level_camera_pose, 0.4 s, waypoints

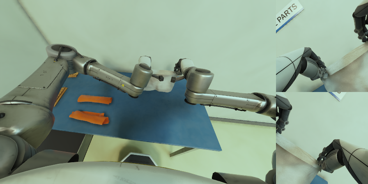R 243 359 463, 6 85 52, 10 -53 84, 0, tips 19 51 131, 27 61 135, 7 59 135, -11 54 132. L 54 360 486, 7 85 52, -9 52 -85, 0, tips 19 -51 132, 24 -61 137, 6 -58 135, -11 -52 131. Base. Head 6 50. Camera 739, 0 77 64, 100 0 0
R561590366506585552510447584000t500500500i500500500m500500500r500500500 L514590371507585552491552415000t500500500i500500500m500500500r500500500 B500500500 E500500

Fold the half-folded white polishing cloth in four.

Rt503525486i495481491m499491495 Lt503473485i497524489m499509495
